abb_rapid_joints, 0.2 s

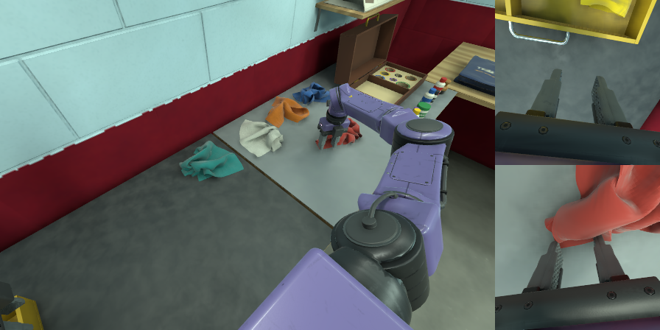R joints 56 86 104 57 71 86 -22, 372 -729 22, -2 -3 -100, -54 -84 4, 42. L joints 147 44 34 125 -48 -70 -13, 426 200 171, 10 0 -100, 100 0 10, 42. Torso joints 732. Base. Head -43 49. Camera 107 -53 645, 48 -45 -75, -68 -73 0
T_ROB_R: MoveAbsJ [56.4,85.8,104.2,56.7,71.3,86.3,-22.5], vmax, fine, tool0;
T_ROB_R: g_MoveTo 42.2;
T_ROB_L: MoveAbsJ [146.8,43.6,34.1,125.5,-47.8,-70.5,-12.7], vmax, fine, tool0;
T_ROB_L: g_MoveTo 41.7;
Set_torso [731.7];
Set_base [0.0,0.0,0.0];
Set_head [-43.0,48.7];

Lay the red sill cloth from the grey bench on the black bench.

T_ROB_R: MoveAbsJ [58.2,84.2,104.1,59.7,64.2,88.3,-17.4], vmax, fine, tool0;
T_ROB_R: g_MoveTo 48.2;
